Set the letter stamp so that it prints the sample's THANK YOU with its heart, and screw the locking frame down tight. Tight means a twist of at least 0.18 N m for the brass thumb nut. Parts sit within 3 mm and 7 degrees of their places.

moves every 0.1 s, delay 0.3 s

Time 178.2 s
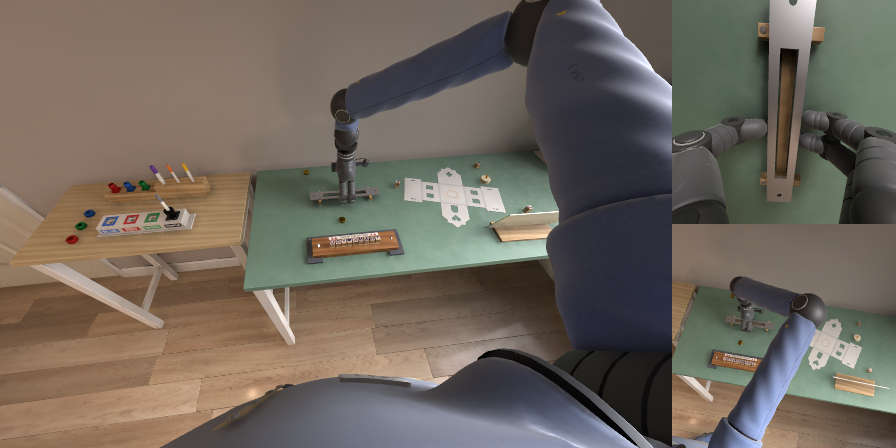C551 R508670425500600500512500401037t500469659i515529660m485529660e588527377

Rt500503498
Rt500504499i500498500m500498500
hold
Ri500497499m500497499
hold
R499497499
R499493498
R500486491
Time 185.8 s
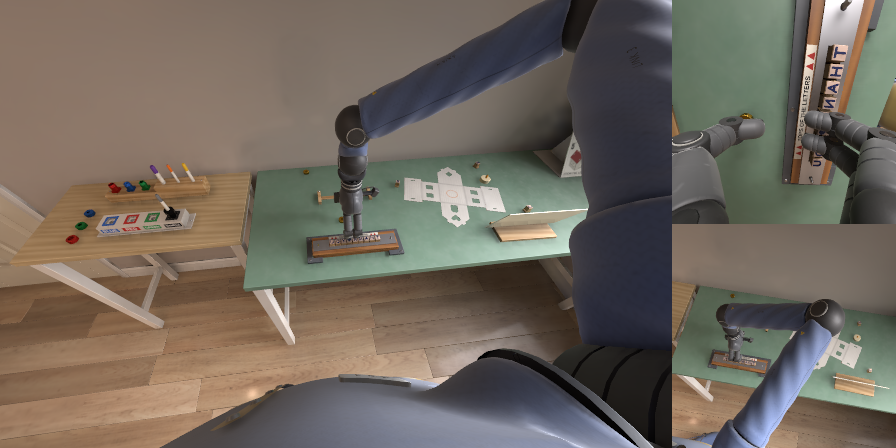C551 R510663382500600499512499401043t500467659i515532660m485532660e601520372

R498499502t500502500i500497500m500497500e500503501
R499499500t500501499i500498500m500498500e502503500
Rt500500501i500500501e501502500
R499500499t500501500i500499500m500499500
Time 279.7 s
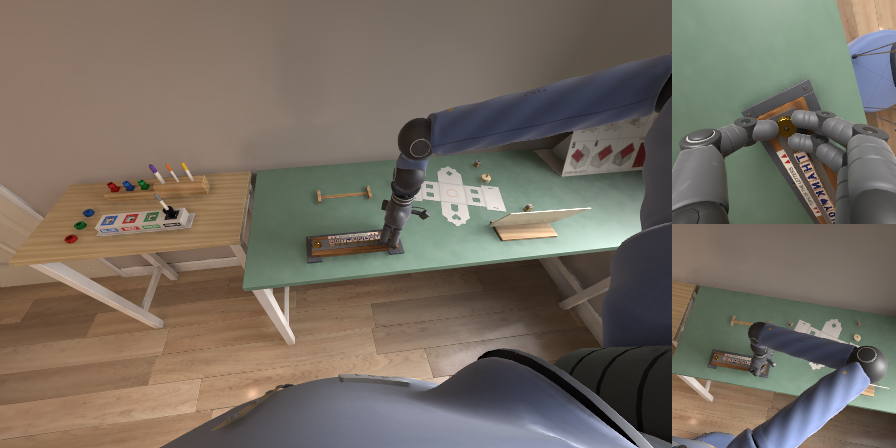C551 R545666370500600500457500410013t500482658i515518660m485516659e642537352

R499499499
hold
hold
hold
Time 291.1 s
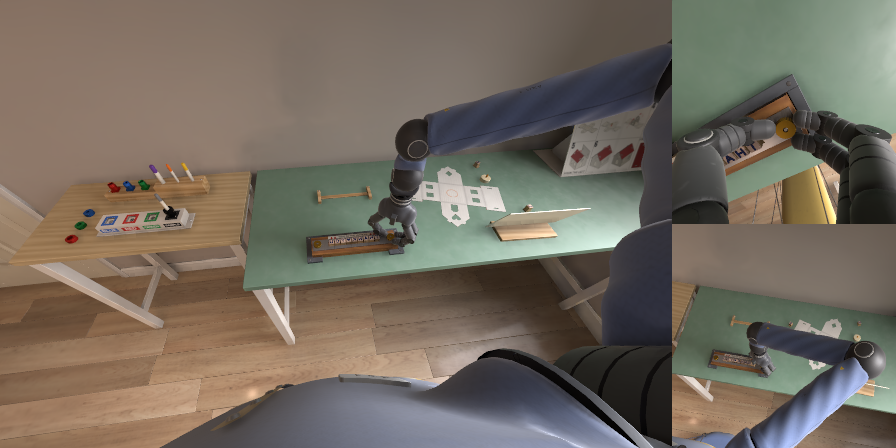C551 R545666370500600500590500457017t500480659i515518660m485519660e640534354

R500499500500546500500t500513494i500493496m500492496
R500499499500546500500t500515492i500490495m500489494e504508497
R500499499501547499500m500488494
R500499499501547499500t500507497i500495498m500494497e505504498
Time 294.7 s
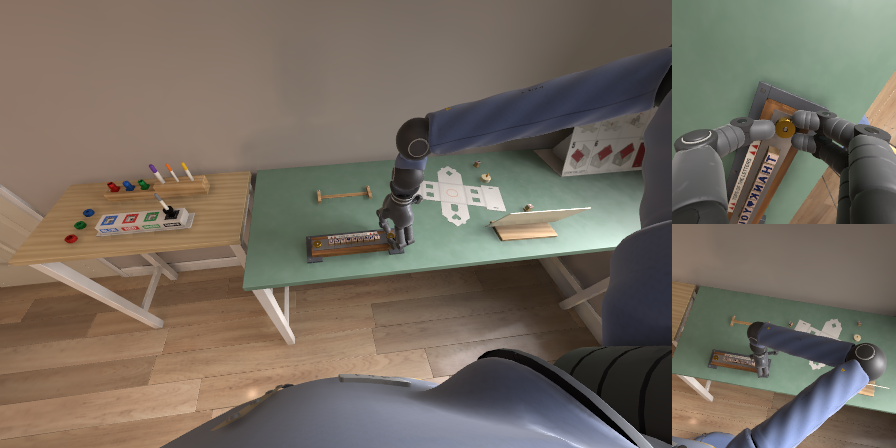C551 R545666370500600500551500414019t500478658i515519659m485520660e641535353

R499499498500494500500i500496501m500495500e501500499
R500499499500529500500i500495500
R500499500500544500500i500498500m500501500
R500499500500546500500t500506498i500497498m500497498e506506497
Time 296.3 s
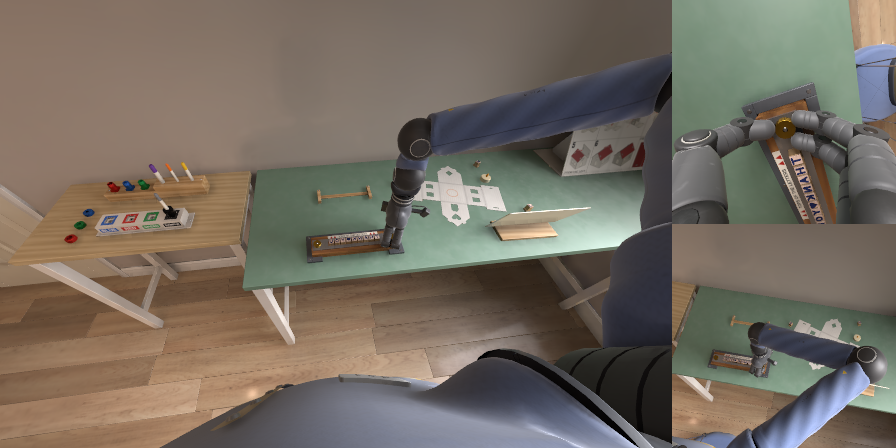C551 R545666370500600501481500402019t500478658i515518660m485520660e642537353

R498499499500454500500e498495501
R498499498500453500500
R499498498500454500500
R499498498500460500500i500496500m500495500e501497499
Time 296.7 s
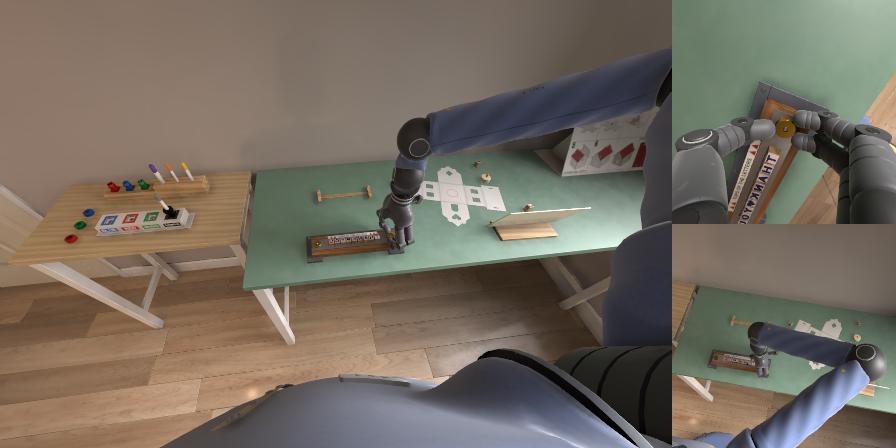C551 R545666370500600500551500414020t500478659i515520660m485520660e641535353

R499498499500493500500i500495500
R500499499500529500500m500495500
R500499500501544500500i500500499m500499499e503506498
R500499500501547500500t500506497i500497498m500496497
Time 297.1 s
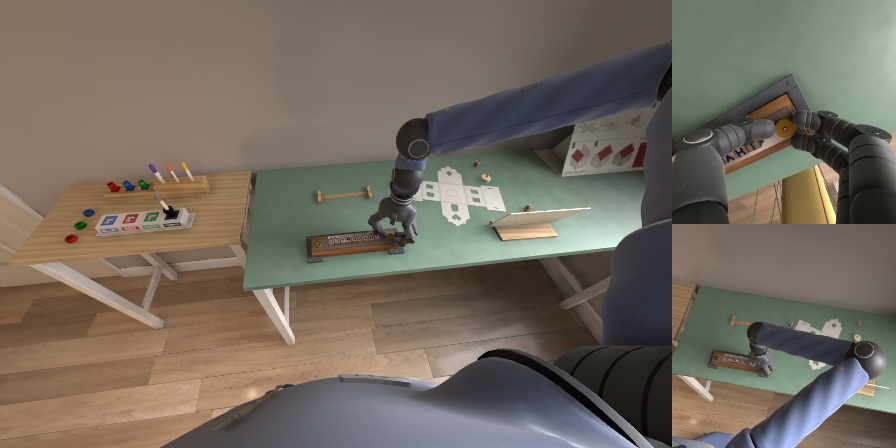C551 R545666370500600500590500457018t500478659i515519660m485518661e640533354

R500499500500547500500t500512494i500493496m500491495
R500499499500547500500t500515492i500490495m500487493e502507498
R500499499500546499500
R500499499500546500500i500489495m500486493e502504498
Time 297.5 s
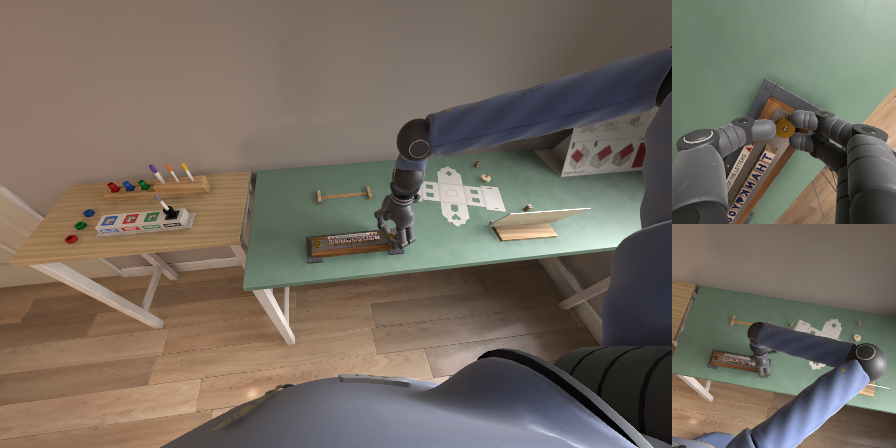C551 R545666370500600500546501411015t500480658i515516659m485517660e641535353

R500499499500547500500
R500499499500536500500
R500499499501517500500
hold
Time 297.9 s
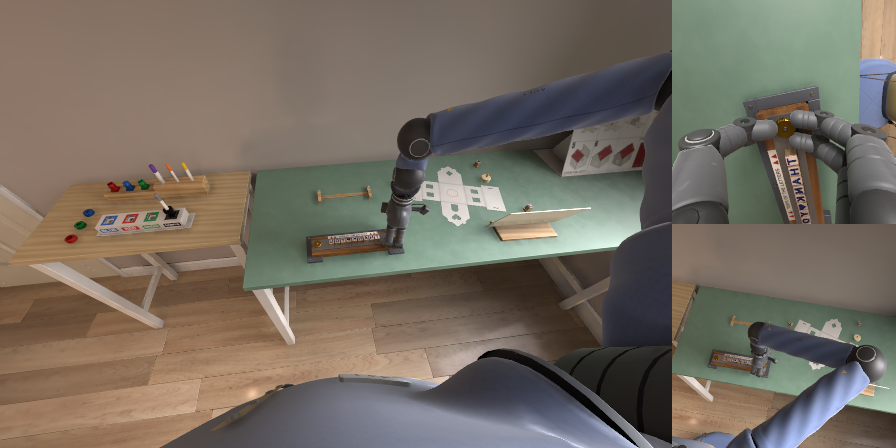C551 R545666370500600500476500403014t500481658i515516659m485517661e642537353

hold
R500499499500504499500t500510495i500492496m500489494
R500499499500505499500t500504498i500497499m500496498
R499499499500487500500t500499500i500501500m500501500
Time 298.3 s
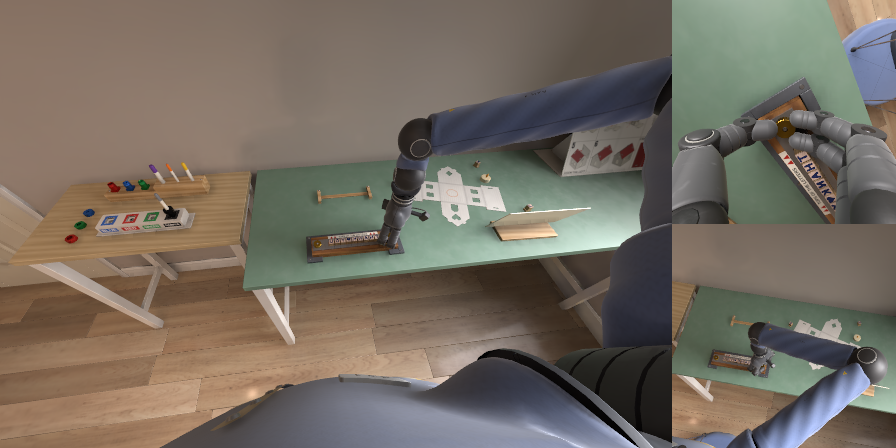C551 R546666370500600500454500411014t500481658i515516659m485517661e643538352

R499499499500465500500t500498500i500502500m500502500e499497500
R499499499500455500500t500497500i500503500m500503500
R498498499500453500500e500496500
R498499499500454500500
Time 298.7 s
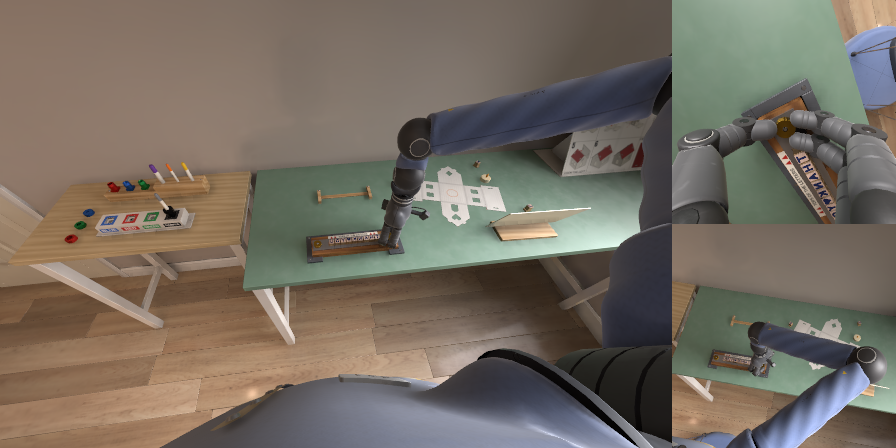C551 R546666370500600500465500406015t500480658i515516660m485518661e643538352

R498499499500454500500e498495501
R498499499500454500500t500501500i500501500m500501500
R498498498500453500500m500501500
R499498498500454501500e501496498
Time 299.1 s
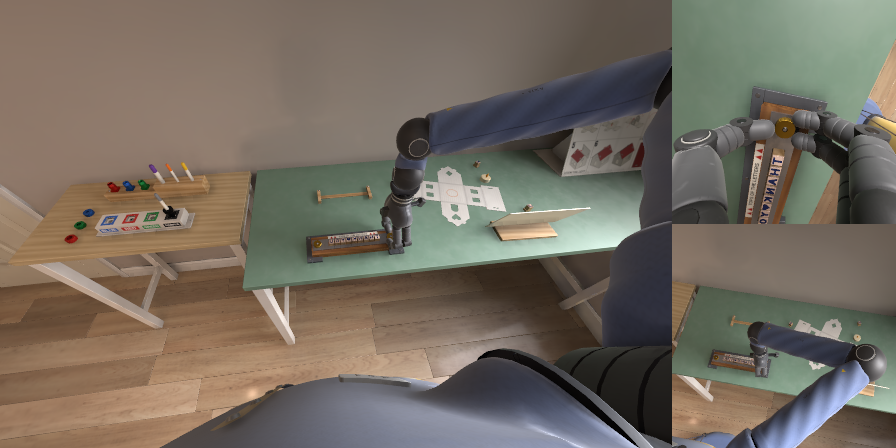C551 R545666370500600500534500406020t500477658i515519660m485520661e641536353

R499498499500460501500i500496500m500495499
R499499499500493500500m500494499
R499499499500529500500i500495500e504505498
R500499499501544500500i500501500m500500499
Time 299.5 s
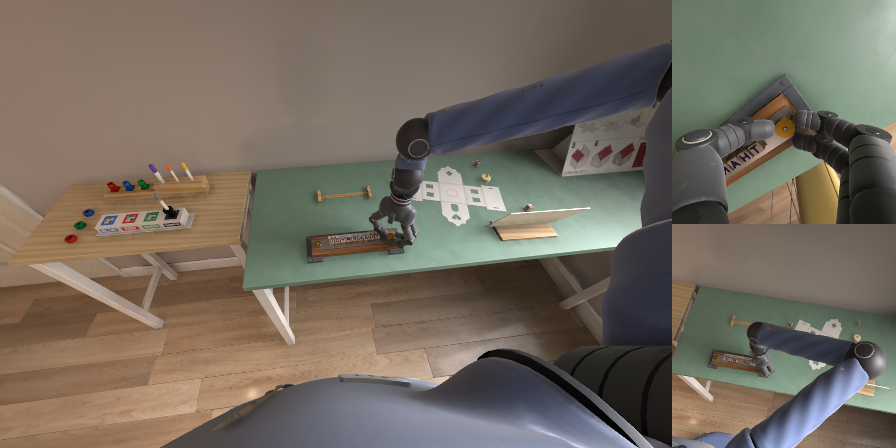C551 R545666370500600500587500451020t500478658i515520660m485521661e640533354

R500499499501547500500t500506498i500497498m500497498e505506497
R500499499500547500500t500511495i500493496m500492496
R500498500500547499500t500515492i500489494m500489494
R500498499500546499500t500513493e502505499
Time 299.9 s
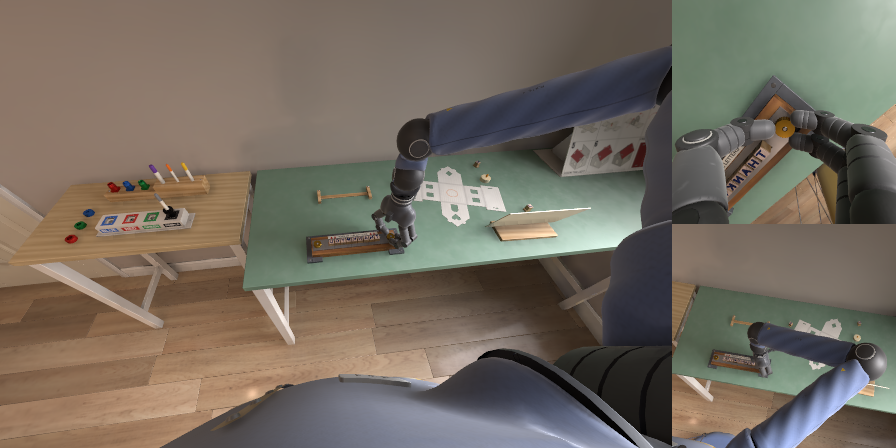C551 R545666370500600500561500421017t500478658i515517660m485517660e641534353

R499499499500546500500t500506497i500494497m500494497
R500499499500546500500t500499500i500500499m500499500
R500498499501540500500t500498500i500502500m500501500e504505497
R499498499501507500500t500498500m500502500
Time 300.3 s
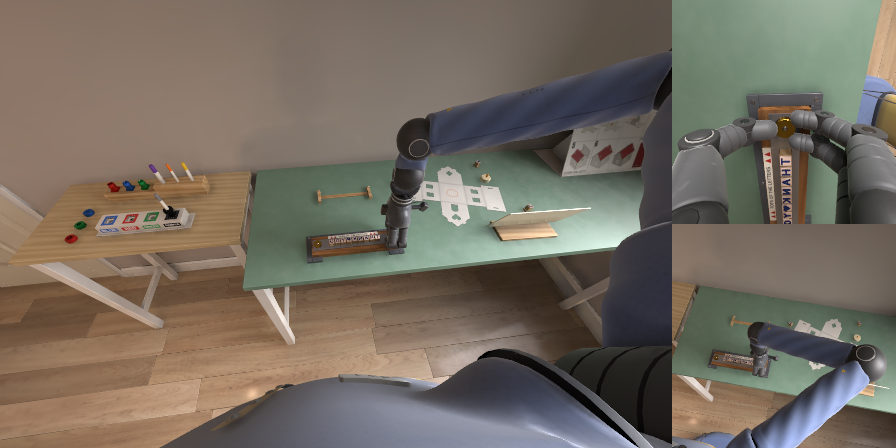C551 R545666370500600500494500400014t500481657i515517660m485517660e642536353

R499499499500472500500
R499499499500456500500t500499500e499496500
R498499499500453500500
R498498499500453500500
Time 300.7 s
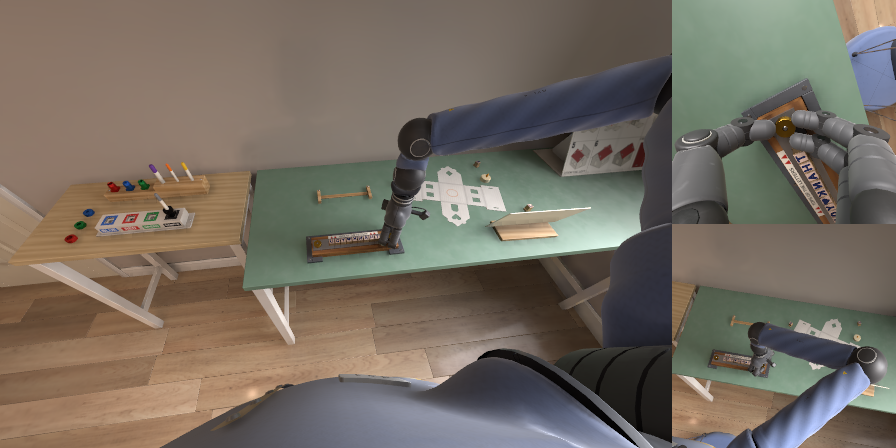C551 R545666370500600500465500406018t500478658i515518660m485519660e643538352

R498499499500454500500t500501500i500502500m500501500e497496501
R498499499500454500500
R498498498500453500500i500501500
R499498498500453500500e501495499
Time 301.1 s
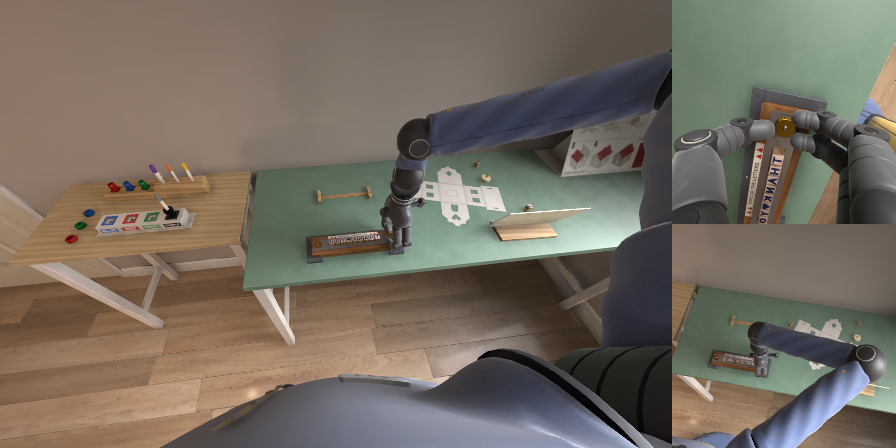C551 R545666370500600500535500406019t500478658i515519660m485519660e642536353

R499499499500460500500t500504501i500496500m500496500
R499498499500493500500t500505501i500495500m500495500
R500499499500529500500i500495500m500495500e503504498
R500499499500545500500t500501499i500498499m500499499
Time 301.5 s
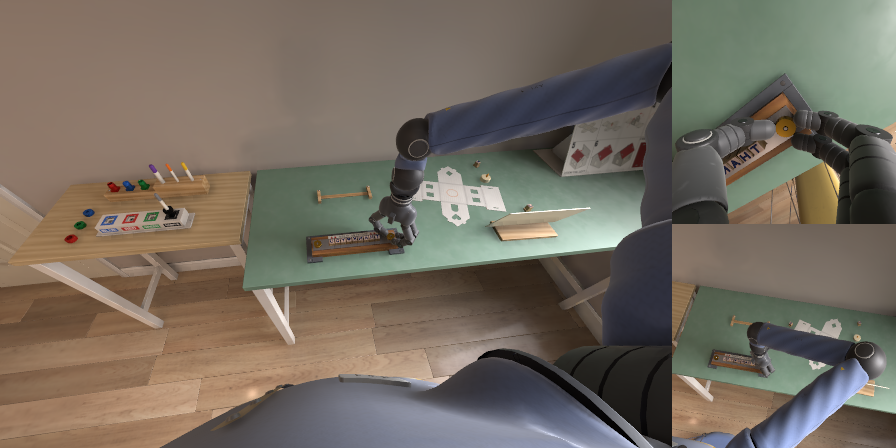C551 R545666370500600500587500451019t500479658i515520660m485520660e640533354

R500499499501547500500t500507495i500494496m500495496
R500500499501547500500t500513491i500490493m500491494e505507497
R500499499500546499500t500514492i500489494m500490495
R500499499500546499500t500514492i500488494m500489495
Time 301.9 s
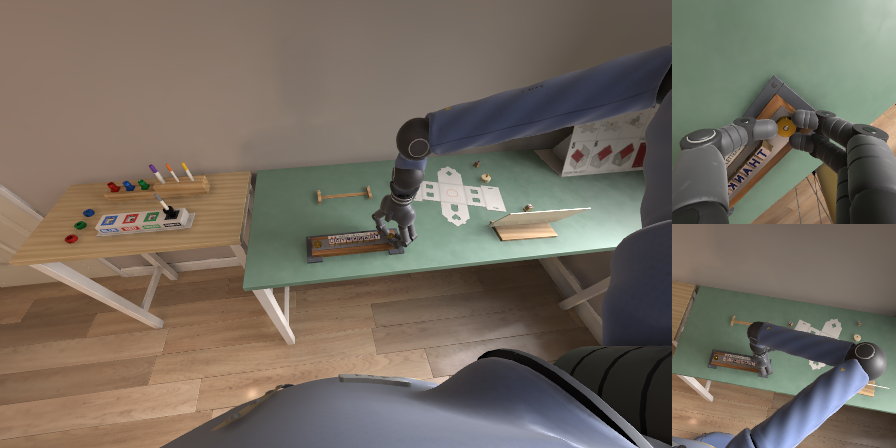C551 R545666370500600500561500421015t500480659i515518661m485517660e641534354

R500499499500547500500t500507496i500494497m500494497e505506497
R500499498500547500500t500499500i500499500m500499500
R500499498501540500500t500498500i500501500m500501500
R499499499501507500500t500498500i500502500m500502500
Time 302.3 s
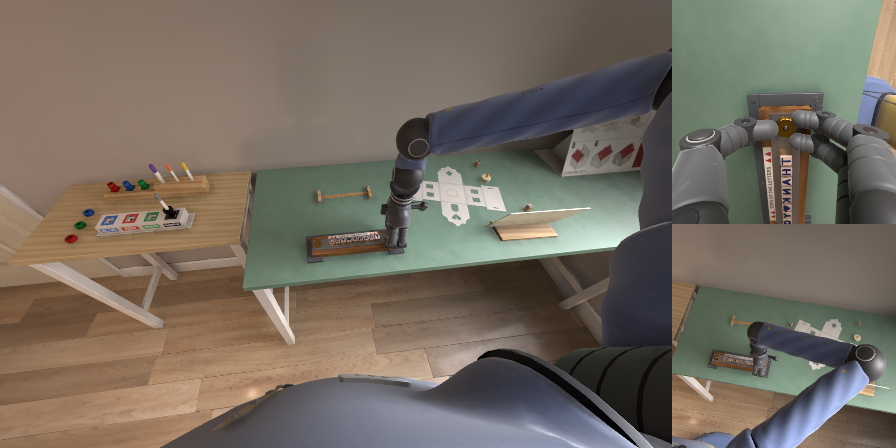C551 R545666370500600500495500400014t500482658i515518660m485517659e642537353

R499499499500472500500m500502500e499495500
R499499499500456500500
R498498499500453500500
R498498499500453500500e499497500
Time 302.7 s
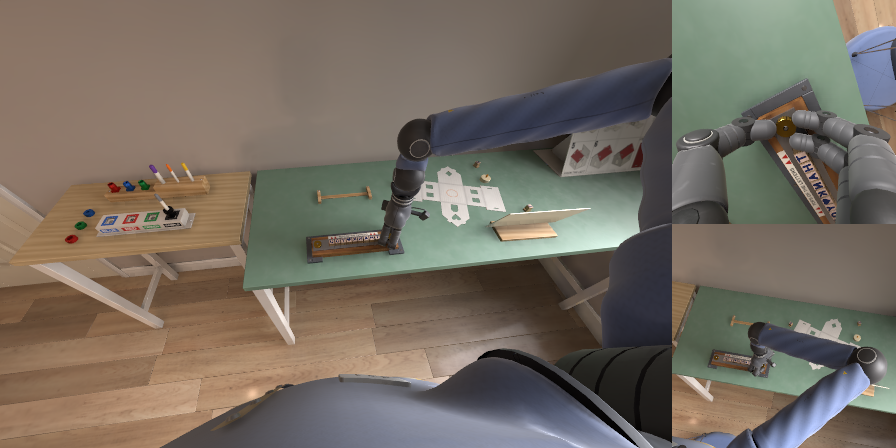C551 R545666370500600500465500406017t500479658i515519660m485518660e643539352

R498498499500453500500
R498498499500454500500e500496500
R499499499500454500500
R499499499500454500500e499496500
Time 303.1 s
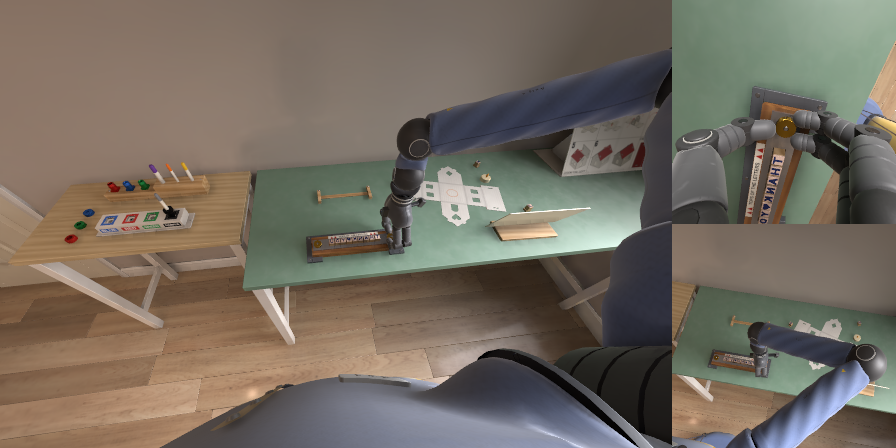C551 R545666370500600500535500406018t500479658i515520660m485519660e641535353

R499499498500460500500t500505501i500496500m500496501
R499498499500493500500t500501501i500495500
R499499499500528500500i500495500m500501500e504504498
R500499499500544500500t500503498i500498498m500497498
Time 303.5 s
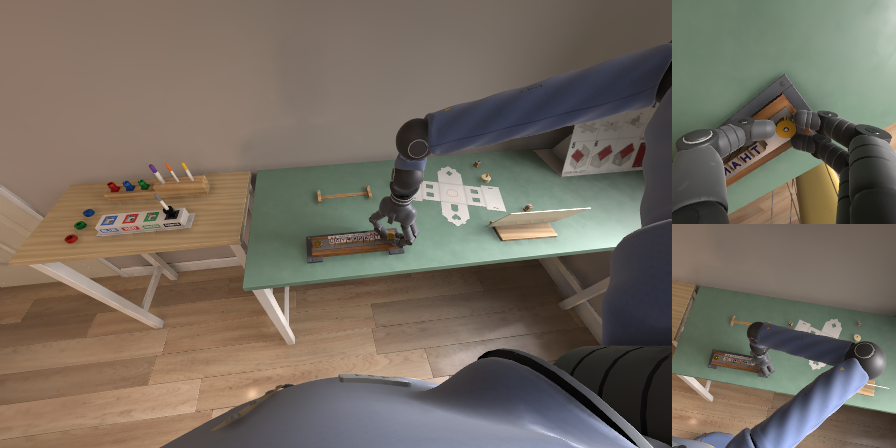C551 R545666370500600500587500450018t500479658i515520660m485519660e640533354

R500499499501547500500t500509495i500494496m500493496
R500499499501547500500t500514492i500491494m500489494e505506497
R500499499500547500500t500515492i500489494m500488494
R499499499500547500500m500487494
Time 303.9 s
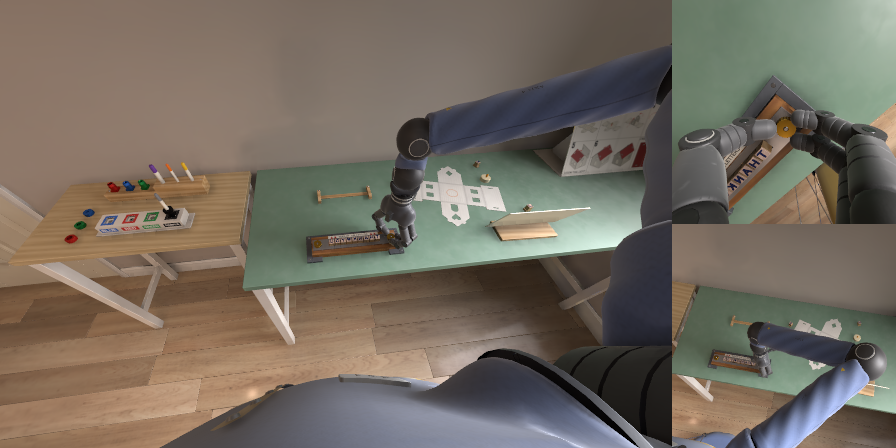C551 R545666370500600500561500421015t500480659i515517660m485518660e641534353

R499498499500547499500i500488494e502506499
R500499499500547499500
R500499499500536500500e504504497
R499499499501517500500
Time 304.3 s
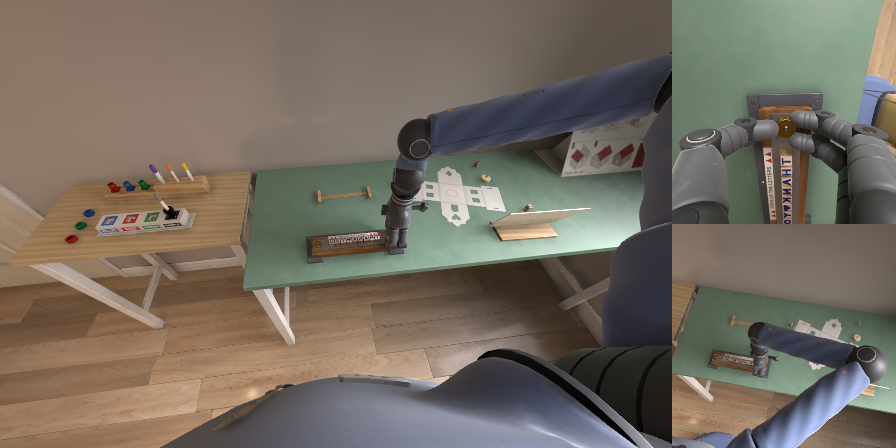C551 R545666370500600500494500400014t500482658i515517660m485518660e642537353

hold
Rt500512493i500489494m500488494
Rt500514492i500488493m500487493
R499499499500502500500t500507497i500494497m500493497
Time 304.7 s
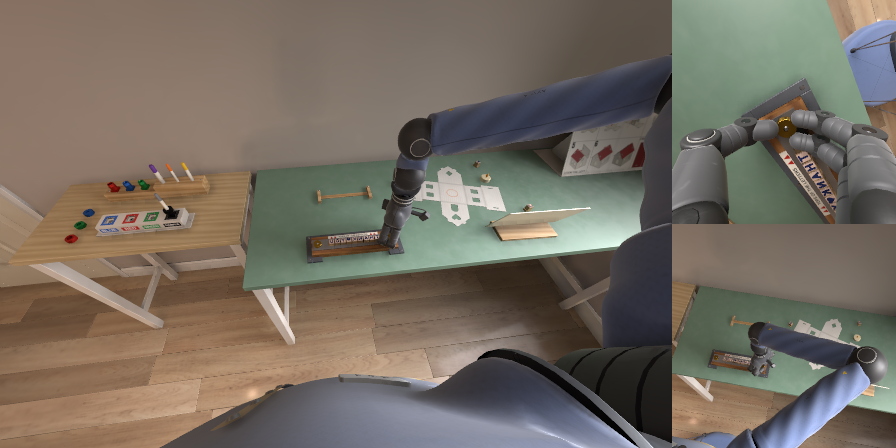C551 R546666370500600500454500411014t500482658i515517661m485518660e643538352

R499499499500507500500t500500501i500499500m500499500
R499499499500497499500t500498500i500502500m500501500
R498499499500474499500t500497500i500503500m500503500
R498499499500458500500t500498499e500496500
R499499499500454501500
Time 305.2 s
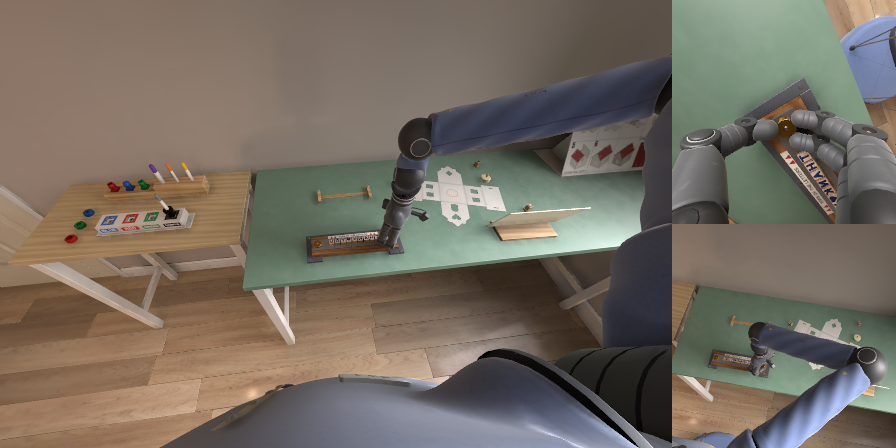C551 R546666370500600500449500414014t500481659i515518661m485518660e643538352

R499498499501454500500
R498499499501454500500e498494501
R498499499500453500500
R498498499500454500500
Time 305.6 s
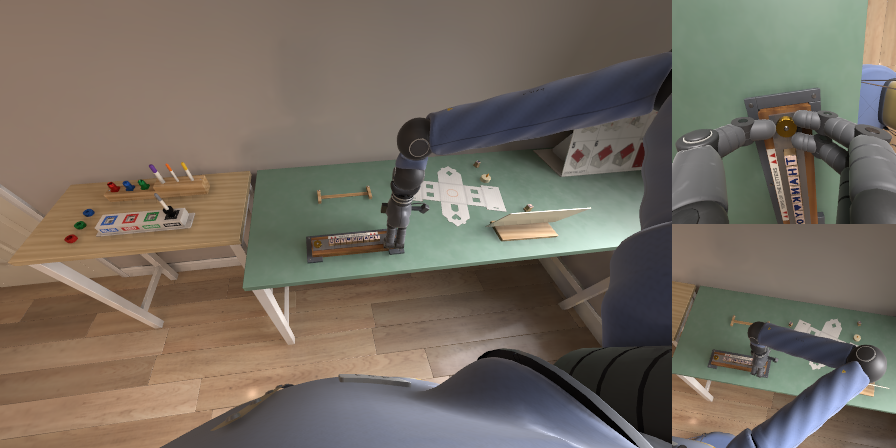C551 R545666370500600500500500400020t500479658i515520661m485521660e642537353

R499498498500454500500t500500501e500497499
R499498498500454500500
R499499499500475500500t500505500i500494499m500494499
R499499499500512500500t500505500
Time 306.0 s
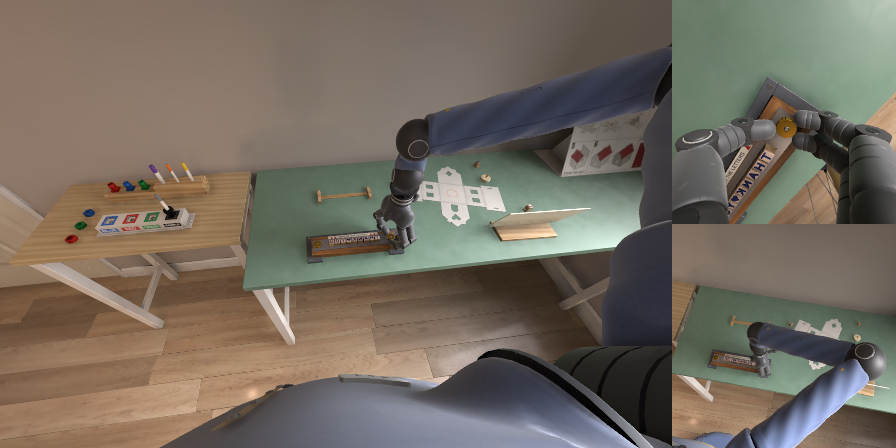C551 R545666370500600500565500424020t500479658i515520661m485521661e641535354

R500499500500538500500t500500499m500495500e503504498
R500499500500546500500t500501499i500498499m500498499
R500499499500547500500t500508495i500494496m500494496
R500499499500547500500t500513493i500491495m500489494e505507497
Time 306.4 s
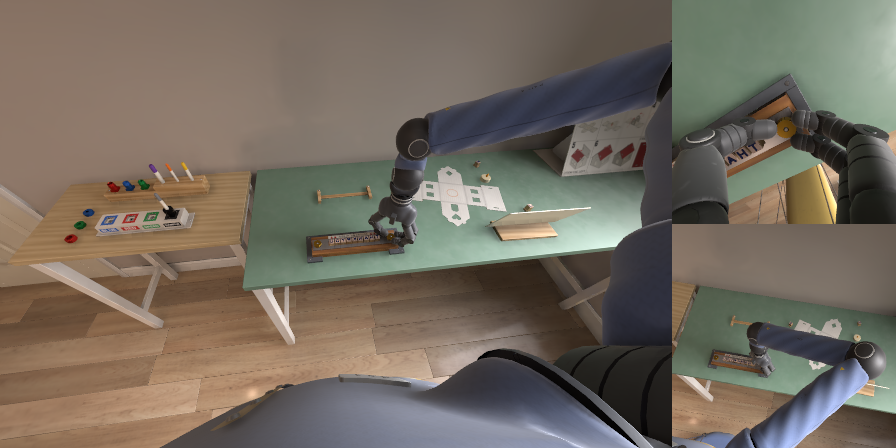C551 R545666370500600500585500447015t500481659i515518660m485518660e640534354

R500499499500547499500t500514492i500490494m500488493
R499498499501547499500i500489494m500487493
R499498499501546500500t500514493m500486493e504506497
R500498499500543500500
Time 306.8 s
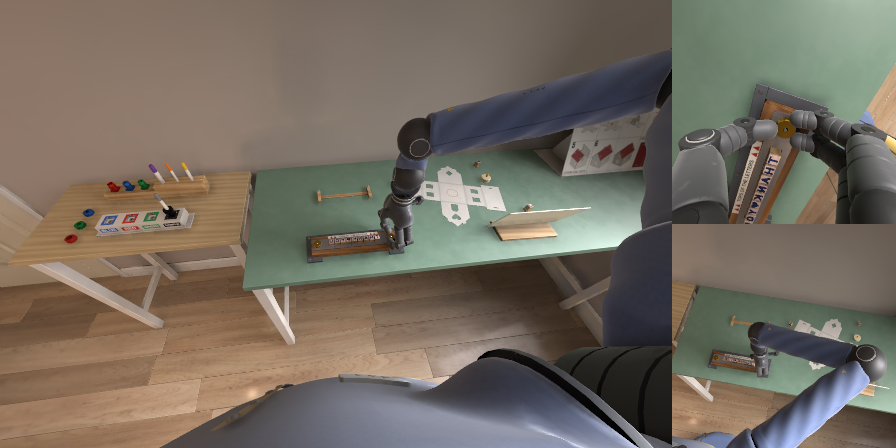C551 R545666370500600500530500405014t500481658i515516660m485518660e642536353

R500498499500527500500
R499499499500509500500
hold
hold
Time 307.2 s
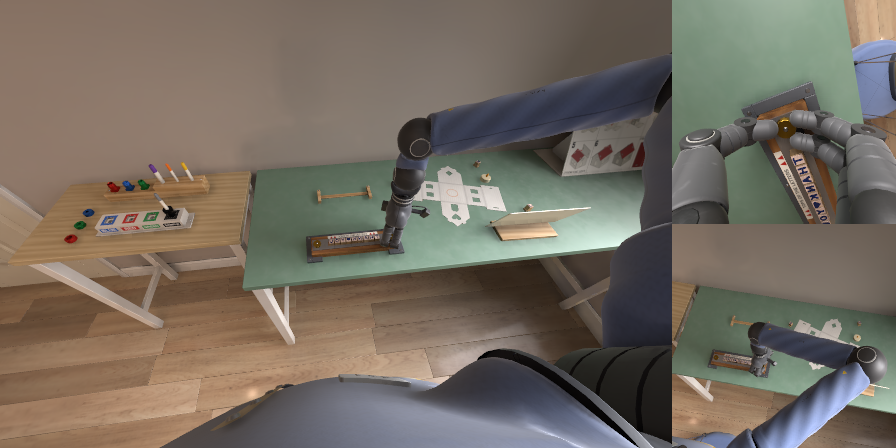C551 R546666370500600500462500408013t500482658i515516660m485519661e643538352

Rt500507496i500494497m500493496
Rt500499500i500499500m500499500
Rt500498500i500502500m500501500
Rt500497500i500503500m500503500
Rt500497500i500504500m500504500
Rt500498500
Ri500502500m500501500
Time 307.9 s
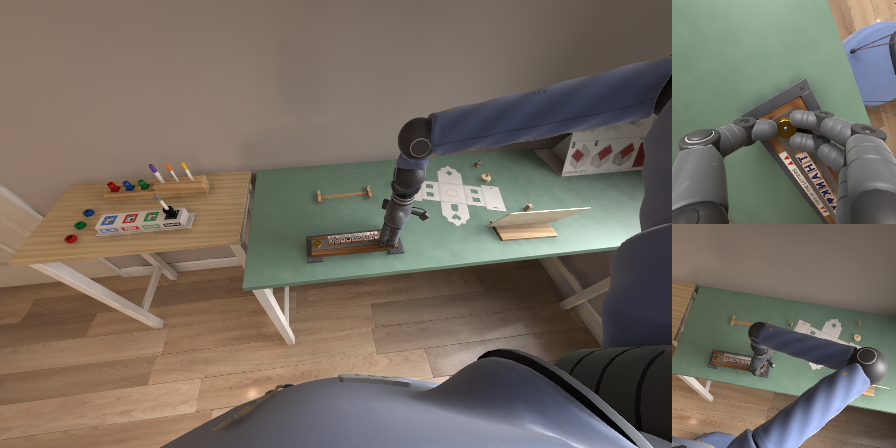C551 R546666370500600500455500411015t500480658i515516660m485519661e643538352

hold
R499498499500492500500i500501500
R498498499500476500500e497497501
R497498499501465500500m500499500
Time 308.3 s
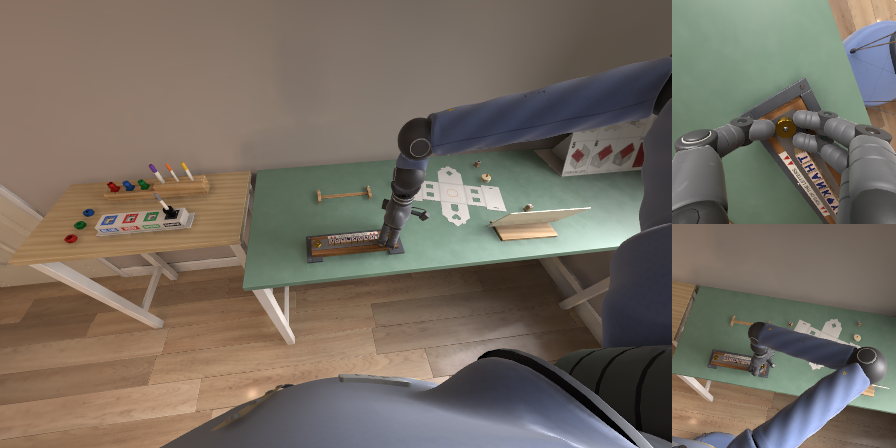C551 R546666370500600500454500411021t500478658i515520660m485522661e643538352

R497498499501462500500
R498499498500462500500e497496501
R498499498500462500500
R497499498500471500500t500505501i500495500m500494500
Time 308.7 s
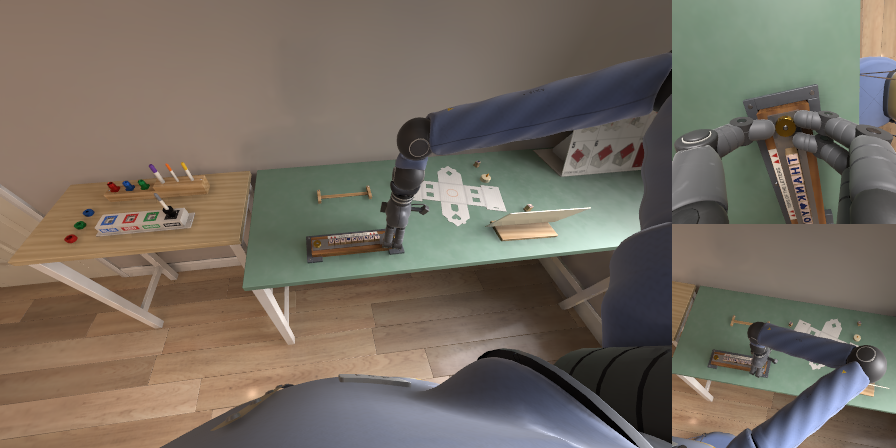C551 R545666370500600500492500400022t500477658i515521660m485522661e642537353

R498499499500487500500
R499498499500497500500i500495500m500494499
Rt500498499i500500499m500494499
Rt500498499m500494500
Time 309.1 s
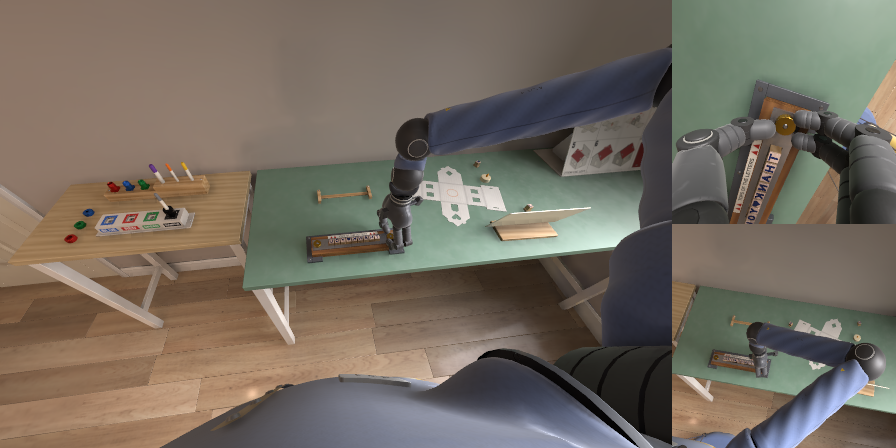C551 R544666370500600500538500408017t500479659i515519660m485519661e641535354

Rm500495500
Rt500504499i500496499m500499499
Rt500509496i500492497m500495496
Rt500513493i500489495m500492494
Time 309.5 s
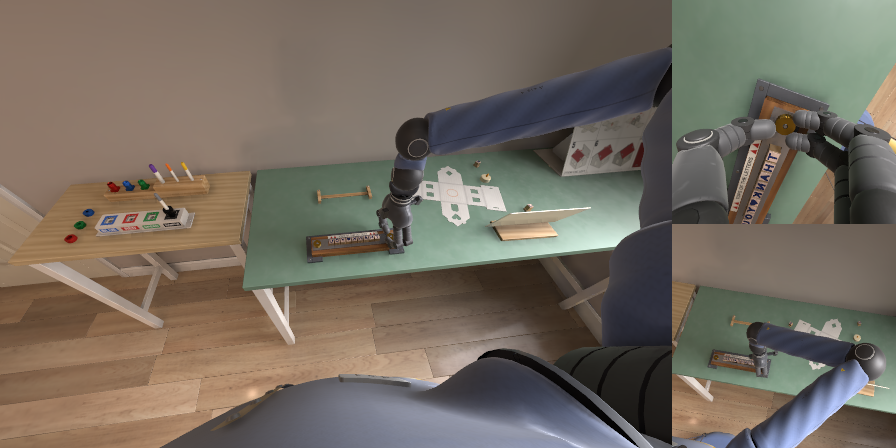C551 R544666370500600500539500408015t500478659i515520660m485512661e641535354

Rt500510494i500490495m500494496
R500499499500504500500t500510495i500489495
R500499500500512500500m500495498
R500499500500519500500i500488495m500494498
R500499500500524500500t500512494i500487494m500493497e503502498
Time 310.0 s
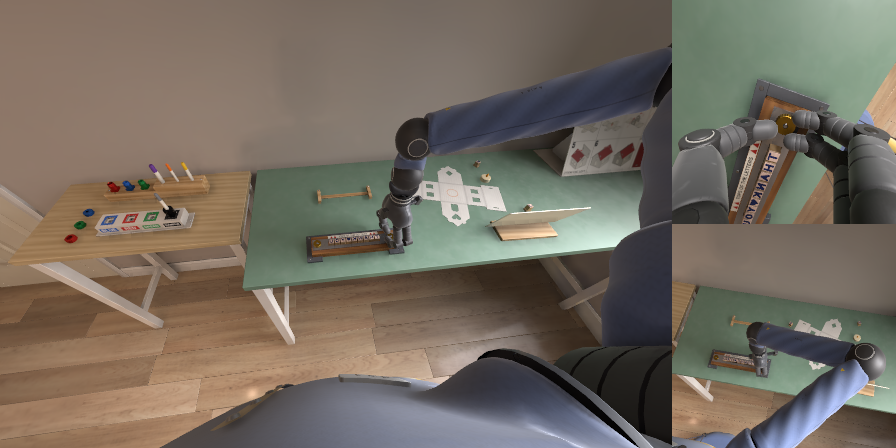C551 R544666370500600500539500408011t500481658i515519660m485510658e641535354

R500500499501526500500t500513492i500485492m500492496
R500500499501526499500t500514492m500491496
R500500499500523500500
R500500499500517500500
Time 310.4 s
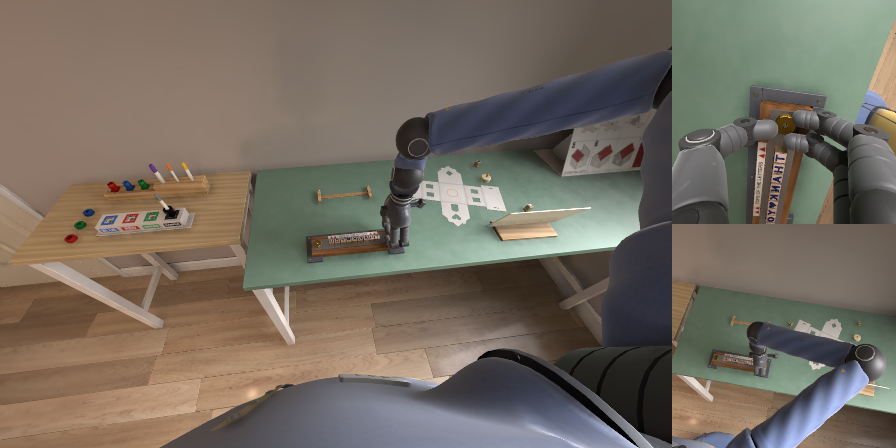C551 R544666370500600500514500401011t500481658i515519661m485511659e641536354

R500500499500511500500
hold
R499500499500502500500
hold
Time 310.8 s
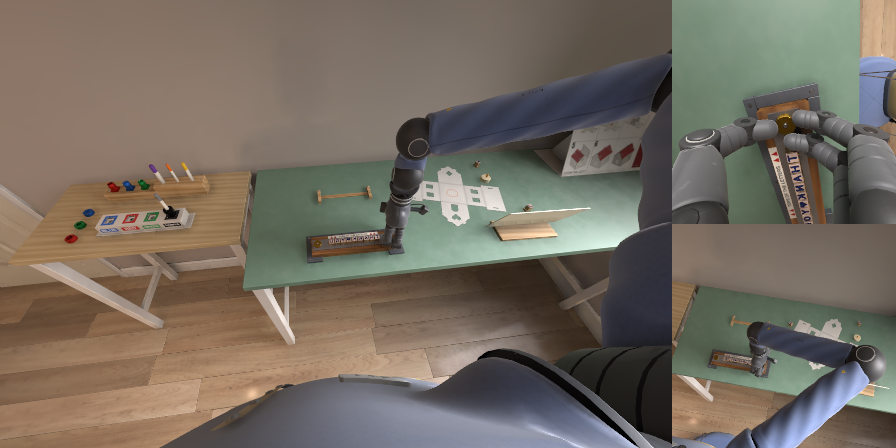C551 R545666370500600500482500402011t500481658i515519661m485511659e642537353

hold
R499499499500500500500
hold
hold
Ri500484491m500492497
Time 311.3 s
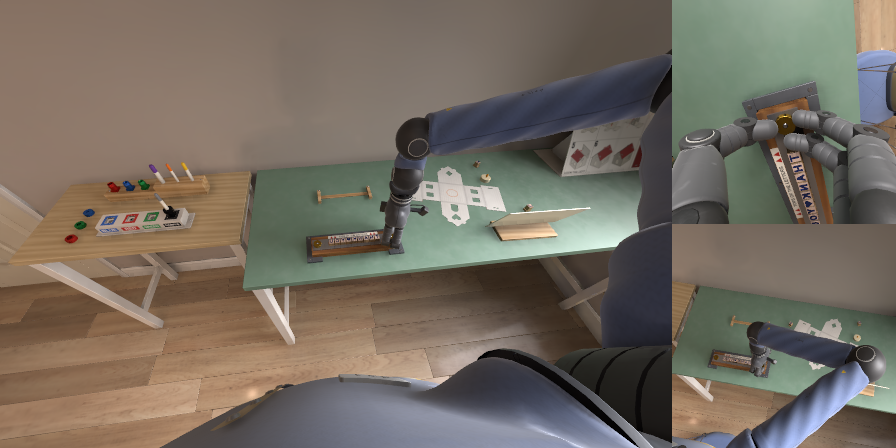C551 R545666370500600500478500402011t500481658i515519661m485511659e642538353

R499499499500500500500
hold
hold
hold
Rt500510494i500488493m500495498
